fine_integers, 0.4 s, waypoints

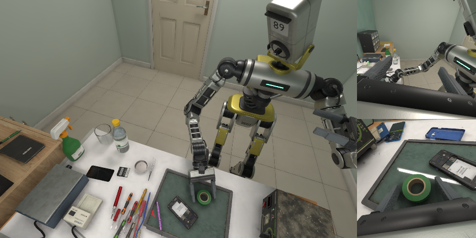R 555 -164 20, 71 39 -58, 48 -88 0, 84. L 372 84 429, -26 -96 -7, -95 27 -13, 110. Camera 848 -242 780, -67 -17 -73, -31 95 7
55463,-16427,1976,-25303,-6493,-12980,8395,37179,8411,42936,9758,-14663,10813,11000

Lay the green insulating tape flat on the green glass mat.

53951,-17262,5410,-25306,-6491,-12984,10995,37181,8407,42947,9757,-14665,10815,11000
